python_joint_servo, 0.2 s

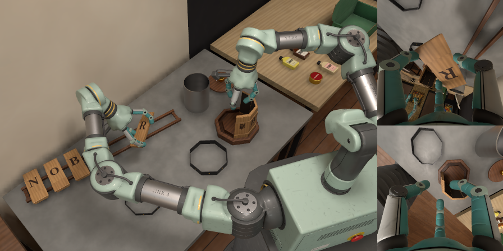R joints 115 5 -92 86 -97 103 -90, 449 77 255, 0 11 -99, 76 -65 -7, 47, tips 0 -32 147, 27 15 146, -27 16 146. L joints 85 62 -72 67 -111 129 18, 493 415 151, -11 -52 -84, 57 67 -48, 79, tips 0 38 148, 44 -28 146, -43 -28 146. Torso joints 311. Base. Camera -250 421 1131, 59 -14 -80, -28 -96 -3
right.servo_j([2.006, 0.095, -1.602, 1.509, -1.694, 1.806, -1.578])
right.gripper.move(0.047)
right.move_thumb(0.000, -0.032, 0.147)
right.move_index(0.027, 0.015, 0.146)
right.move_middle(-0.027, 0.016, 0.146)
left.servo_j([1.478, 1.077, -1.262, 1.163, -1.944, 2.259, 0.307])
left.gripper.move(0.079)
left.move_thumb(0.000, 0.038, 0.148)
left.move_index(0.044, -0.028, 0.146)
left.move_middle(-0.043, -0.028, 0.146)
torso.move(0.311)
base.move(0.000, 0.000, 0.000)

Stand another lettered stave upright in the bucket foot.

right.servo_j([2.056, 0.055, -1.517, 1.441, -1.679, 1.820, -1.084])
right.move_thumb(0.000, -0.032, 0.146)
left.servo_j([1.365, 1.075, -1.124, 1.296, -1.691, 2.182, 0.127])
left.gripper.move(0.064)
left.move_thumb(0.000, 0.030, 0.146)
left.move_index(0.043, -0.023, 0.146)
left.move_middle(-0.043, -0.024, 0.146)
